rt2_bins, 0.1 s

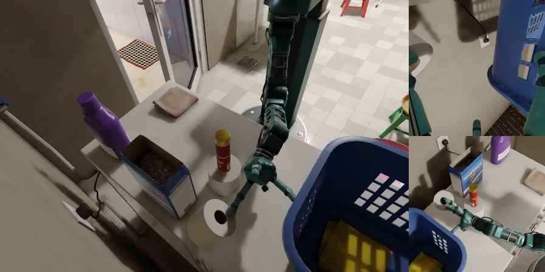R 821 351 164, 82 54 21, -51 52 68, 148, tips 0 -109 135, 94 55 137, -94 54 138. Camera 1070 430 782, -43 -44 -79, -63 77 -9

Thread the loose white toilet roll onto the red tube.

0 128 128 127 128 128 130 0 128 128 128 128 128 128 128 128 128
